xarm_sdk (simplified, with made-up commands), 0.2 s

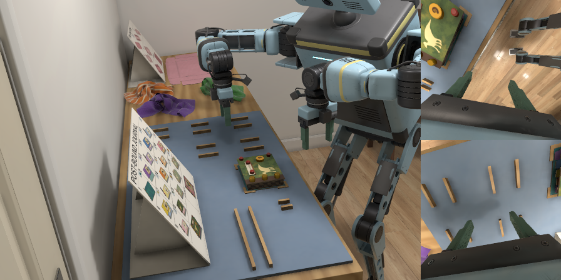R 391 -298 105, 0 0 -100, 57 82 0, 80. L 350 61 104, 0 0 -100, -97 26 0, 80. Base. Camera 1410 803 763, -58 -68 -44, -73 68 -9
right.set_servo_cartesian([390.6, -297.8, 105.0, 179.9, -0.1, 145.3])
right.set_gripper_position(615)
left.set_servo_cartesian([350.1, 60.8, 103.9, -179.9, 0.0, -105.1])
left.set_gripper_position(619)
base.move(0.0, 0.0, 0.0)

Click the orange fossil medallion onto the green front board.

finish()
